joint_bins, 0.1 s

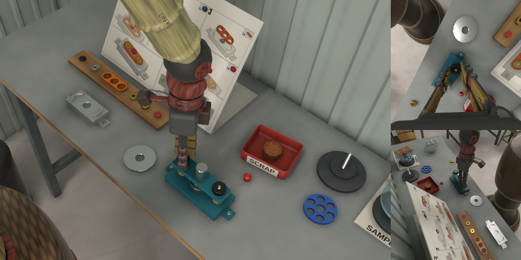R joints -9 10 42 102 0 26 49, 491 74 86, 0 0 -100, 64 77 0, 28. Torso joints 260. Camera 176 -401 867, 37 52 -77, 84 -54 4

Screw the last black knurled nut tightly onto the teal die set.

127 128 128 128 127 128 173 43 128
